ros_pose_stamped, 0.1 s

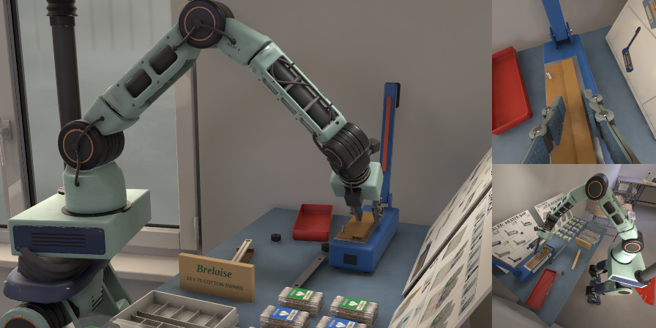R 627 120 99, 22 70 -68, 95 -30 0, 30. Base. Camera 512 -1081 463, -13 97 -20, 99 13 -1
pose: {position: {x: 0.6273, y: 0.1204, z: 0.0986}, orientation: {x: -0.739, y: -0.542, z: -0.323, w: 0.234}}
gripper: {position: 0.0303}
base: {forward: 0.0000, left: 0.0000, turn_left: 0.000}

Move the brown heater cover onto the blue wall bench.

pose: {position: {x: 0.6273, y: 0.1204, z: 0.0926}, orientation: {x: -0.740, y: -0.541, z: -0.324, w: 0.233}}
base: {forward: -0.0001, left: -0.0002, turn_left: 0.000}
